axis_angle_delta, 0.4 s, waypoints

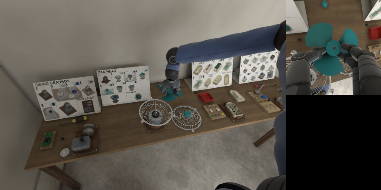R 797 -387 198, 30 -21 -93, -26 -96 13, 38, tips 0 -33 177, 15 32 178, -15 23 178. Base. Camera 137 -27 892, 69 -16 -71, -23 -97 0

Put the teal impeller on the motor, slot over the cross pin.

position: -9.6 12.3 2.1; rotation: -0.04 0.08 -1.00 2.3; gripper: 2.4; thumb: 0.0 1.1 -0.3; index: 0.0 -0.8 -0.2; middle: 0.0 -0.7 -0.3
base: 0.0 0.0 0.0
